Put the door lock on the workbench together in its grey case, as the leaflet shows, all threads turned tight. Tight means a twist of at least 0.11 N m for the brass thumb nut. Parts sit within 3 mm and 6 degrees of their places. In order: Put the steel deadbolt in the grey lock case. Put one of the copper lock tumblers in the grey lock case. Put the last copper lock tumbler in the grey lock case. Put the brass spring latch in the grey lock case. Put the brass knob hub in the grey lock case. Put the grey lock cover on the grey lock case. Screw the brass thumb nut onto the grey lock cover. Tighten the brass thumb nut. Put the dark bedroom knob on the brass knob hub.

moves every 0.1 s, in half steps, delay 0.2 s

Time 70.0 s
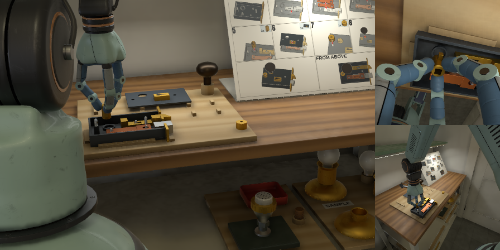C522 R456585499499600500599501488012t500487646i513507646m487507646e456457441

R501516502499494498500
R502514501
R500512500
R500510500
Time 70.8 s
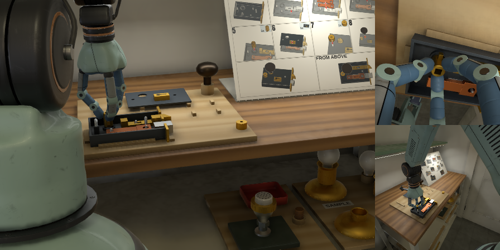C522 R457589499501600499600499491012t500487646i513507646m487507646e456460444

hold
hold
R500500500
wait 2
R500502500500498500500
hold
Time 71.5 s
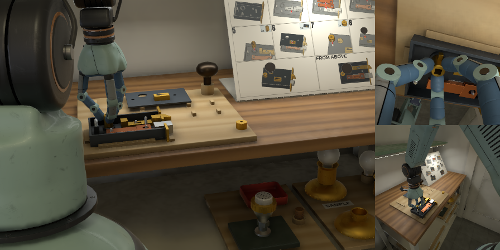C522 R457590499501600499600499491012t500487646i513507646m487507646e456460444

R500502500
R500502500
R500502500i484492491m517493491
hold
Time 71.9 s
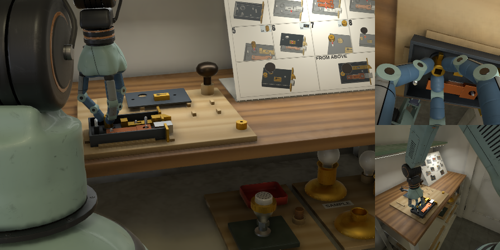C522 R457591499501600499600499492012t500487646i513507646m487507646e456461445

hold
Rt500506498i492496496m509496496
Rt500499500i500499500m500499500
Rt500498500i502501500m498501500
Rt500497500i502501500m497501500
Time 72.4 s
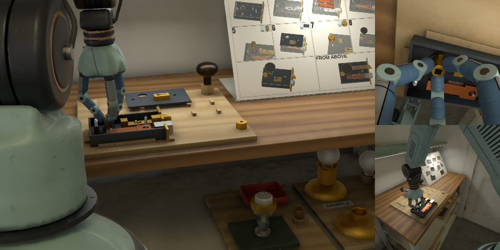C522 R457591499501600499600499492012t500487646i513507646m488507646e456461445

hold
hold
hold
hold
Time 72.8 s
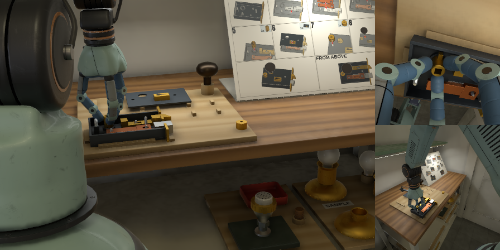C522 R457591499501600499600499492018t500483646i515508646m485508646e456461445

R501478502500494500500
R504456507500484500500m500501500
R516448527500460500500t500499500m500501500
R530452550500434500500
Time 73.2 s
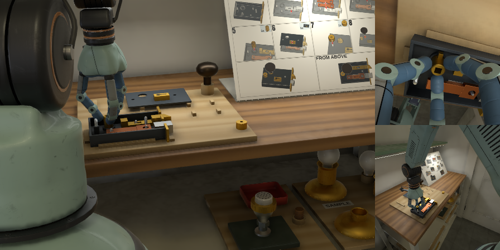C522 R457589499501600499600499494019t500483647i515509646m485508646e456460444

R541470569500412500500m499500500
R547490579498400501500t500499500m499500500
R547502581498396501500i501501500
R546508577500396500500
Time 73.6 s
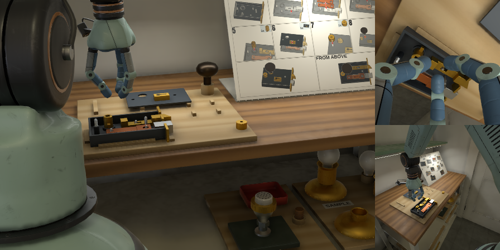C522 R462579509501600500592499538020t500482647i515509646m485509646e458460443

R546514577502396501500
R544520574502402501500
R539524564507418498500
R533524554511434497500
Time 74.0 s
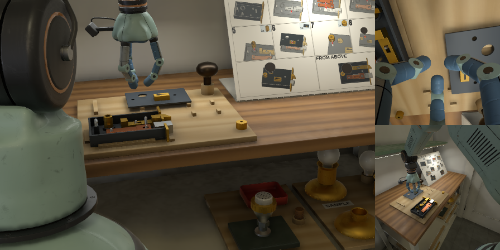C522 R473581528500600499530501595021t500482647i516509646m484509646e464475456

R525524540504454499500
R516526527494470500500
R508518515494484500500
hold
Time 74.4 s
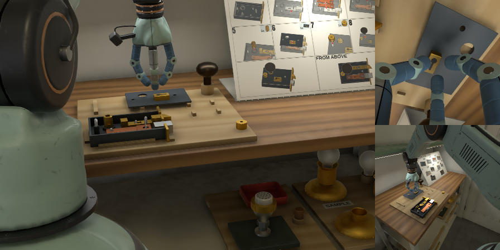C522 R479586538500600503489497599021t500482647i516509646m484509646e466483461

hold
hold
Rt500487500i493496500m507496500
Rt500486500
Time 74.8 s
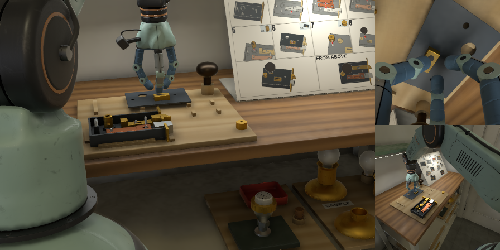C522 R480588540500600500482500598021t500482647i516509646m484509646e467487463

Ri493496500m507496500
hold
Rt500499500
hold
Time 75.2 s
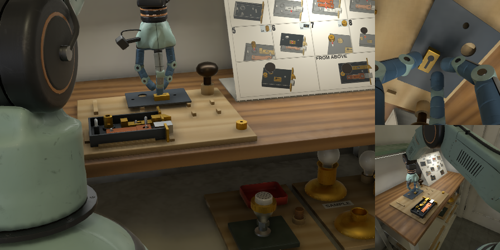C522 R480588540500600500482500598021t500469647i511506647m490506647e467487463

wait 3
R499510502
R499522502
R499522502
R499516502
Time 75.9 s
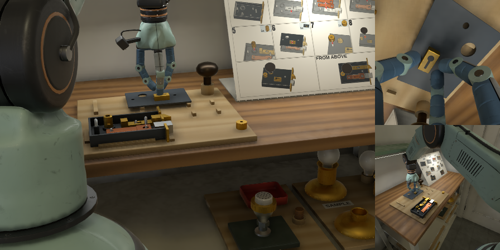C522 R480589540500600500482500598019t500468647i509505647m491505647e467488463

R500510500
hold
R500500500
hold
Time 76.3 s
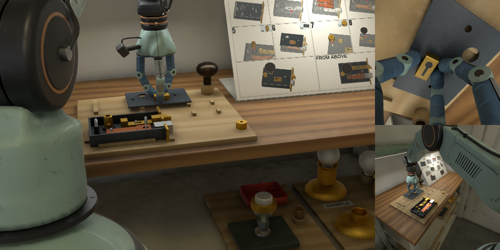C522 R480593540500600500482500598019t500468647i509505647m491505647e467490464

Rt500510500i497498499m503498499
Rt500512501
Rt500513501
Rt500512501i497499499m503499499
Rt500514498i495496497m505496497
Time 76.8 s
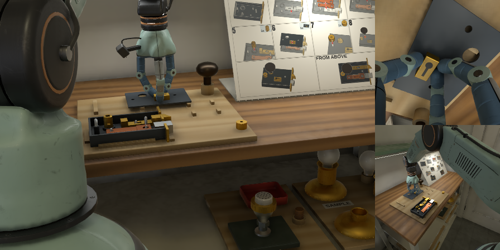C522 R480593540500600500482500598013t500473647i507504646m493504646e467490464

Rt500518496i494493496m506493496
Rt500523492i492490494m507490494
Rt500526487i491486492m508486492
Ri491483490m508483491
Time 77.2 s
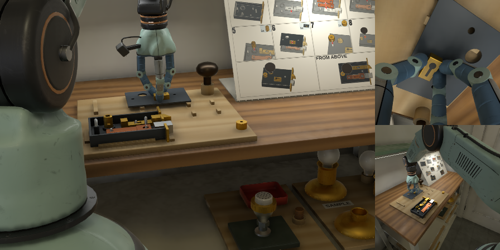C522 R480592540500600500482500598012t500478650i507507647m493507647e467490464

hold
hold
hold
R499490498506500500500
R497476495511500499500
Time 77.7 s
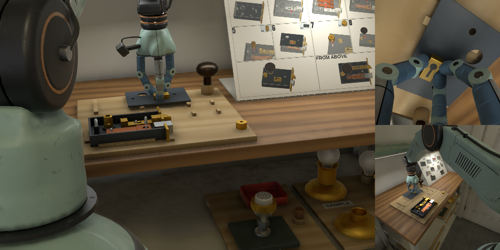C522 R480592540500600500482500598011t500480649i506507646m493507647e467490464

R495462482509500498500
R491456464
R484454444496500501500
R479460430491500504500
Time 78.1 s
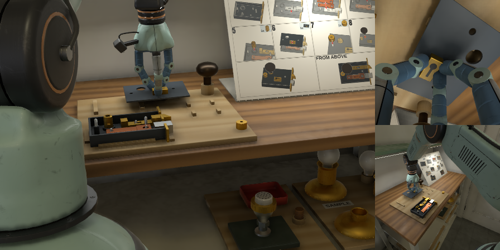C522 R480587537501600505482495598011t500479649i506507646m493507647e466483461

R477468417
R474474410
R476480413
R478486420498498501500
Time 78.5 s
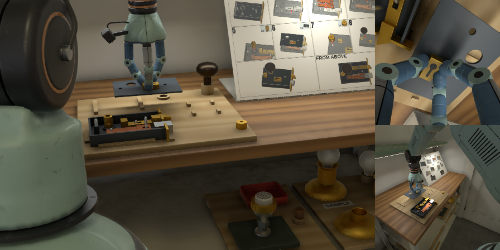C522 R475580521500600501482499598011t500479649i506507646m493507647e464470452

R481494433
R484500444
R488510461
R494516476
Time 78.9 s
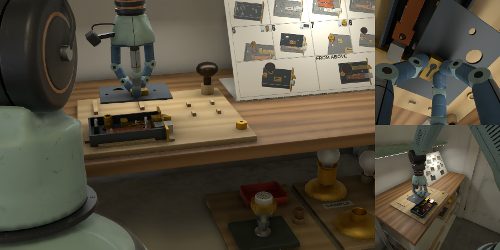C522 R471578505499600501482499598011t500479649i506507646m493507647e462458441

R499512489
hold
hold
hold
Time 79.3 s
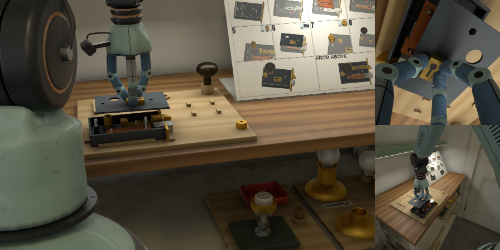C522 R470581501499600500482499598011t500479649i506507646m493507647e461457440

R496488491
R493480481501500498500
R491486473
R491500471
R493508473500498500500
